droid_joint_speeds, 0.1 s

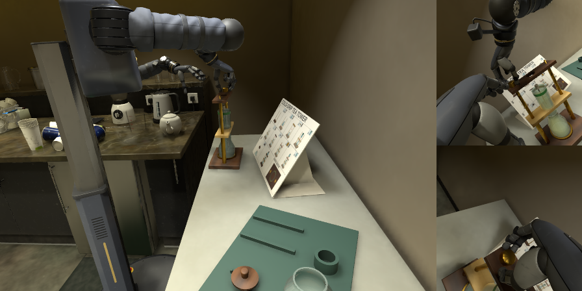R joints 85 0 -94 91 48 -88 95, 515 117 1178, 0 0 -100, 100 -2 0, 30, tips 13 24 124, 24 69 125, 6 69 125, -10 42 59, -22 40 54. L joints -17 48 19 120 108 -59 -47, 405 256 1191, 20 -52 -83, -53 65 -54, 96, tips 15 12 123, 21 -106 124, 4 -106 125, -13 -107 122, -28 -104 102. Torso joints 926. Camera 27 -992 1383, 34 86 -37, 92 -39 -7

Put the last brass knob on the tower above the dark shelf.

[0.00, 0.00, 0.00, 0.00, 0.00, 0.00, 0.00, 0.69, 0.000, 0.000, 0.000, 0.002, 0.010, -0.001, 0.000, 0.000, 0.000, 0.000, 0.000, 0.000, 0.003, -0.019, 0.016, 0.00, 0.00, 0.00, 0.00, 0.00, 0.00, 0.00, 0.00, 0.000, 0.000, 0.000, 0.000, 0.000, 0.000, 0.000, 0.000, 0.000, 0.000, 0.000, 0.000, 0.000, 0.000, 0.000, 0.000]
